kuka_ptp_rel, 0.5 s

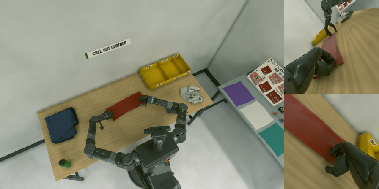R joints 58 42 -61 101 43 -74 45, 534 -178 21, -8 -1 -100, 99 14 -8, 45, tips 15 19 124, 20 79 124, 4 80 125, -13 74 122, -27 76 109. L joints 73 48 -87 71 140 -53 -85, 538 187 17, 6 -33 -94, -16 93 -34, 0, tips 14 -49 120, 24 -55 125, 4 -56 125, -13 -51 122, -28 -52 110. Torso joints 259. Base. Camera -142 262 1736, 40 -24 -88, -46 -89 4

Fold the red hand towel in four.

R: PTP_REL {A1 -3.90, A2 3.36, A3 -0.86, A4 5.92, A5 -9.44, A6 5.94, A7 5.77}
R: GRIP(50.8)
R: SET_thumb({thumb_x 0.0, thumb_y -1.1, thumb_z 0.3})
R: SET_index({index_x 0.2, index_y -1.0, index_z 1.1})
R: SET_middle({middle_x 0.1, middle_y -2.1, middle_z 0.7})
L: PTP_REL {A1 -0.03, A2 -0.05, A3 0.01, A4 -0.10, A5 0.02, A6 -0.04, A7 -0.04}
